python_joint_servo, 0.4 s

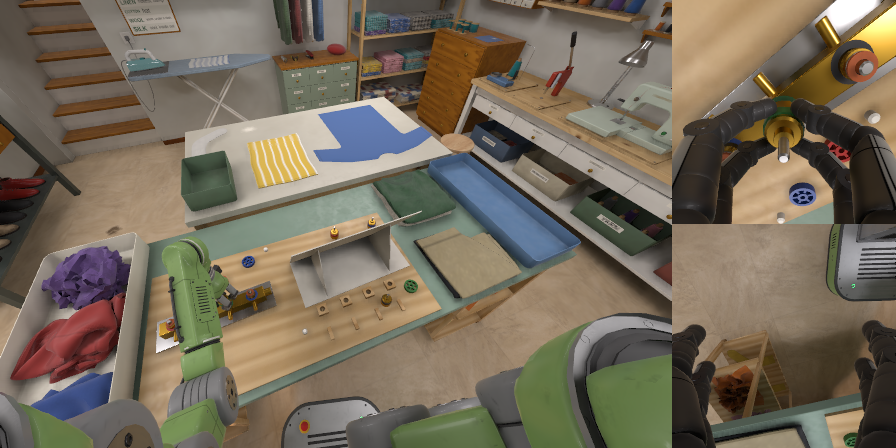R joints 85 -48 83 74 125 141 -50, 106 -497 158, 0 0 -100, 0 100 0, 126, tips 18 -74 147, 18 74 147, -18 74 147, -18 -74 147. L joints 17 -5 33 81 126 141 -4, 460 311 88, 0 0 -100, 38 92 0, 11, tips 19 13 145, 18 -14 146, -18 -13 145, -18 13 146. Torso joints 806. Base. Camera 109 -9 829, 64 -7 -76, -10 -99 0
right.servo_j([1.486, -0.846, 1.454, 1.299, 2.189, 2.456, -0.866])
right.gripper.move(0.126)
right.move_thumb(0.018, -0.074, 0.147)
right.move_index(0.018, 0.074, 0.147)
right.move_middle(-0.018, 0.074, 0.147)
right.move_ring(-0.018, -0.074, 0.147)
left.servo_j([0.293, -0.085, 0.573, 1.418, 2.191, 2.456, -0.068])
left.gripper.move(0.011)
left.move_thumb(0.019, 0.013, 0.145)
left.move_index(0.018, -0.014, 0.146)
left.move_middle(-0.018, -0.013, 0.145)
left.move_ring(-0.018, 0.013, 0.146)
torso.move(0.806)
base.move(0.000, 0.000, 0.000)

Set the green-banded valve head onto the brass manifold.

right.servo_j([1.485, -0.847, 1.455, 1.300, 2.189, 2.456, -0.866])
left.servo_j([0.294, -0.148, 0.706, 1.315, 2.234, 2.395, -0.923])
left.gripper.move(0.000)
left.move_thumb(0.018, 0.003, 0.142)
left.move_index(0.019, 0.001, 0.139)
left.move_middle(-0.017, -0.001, 0.140)
left.move_ring(-0.017, 0.002, 0.141)
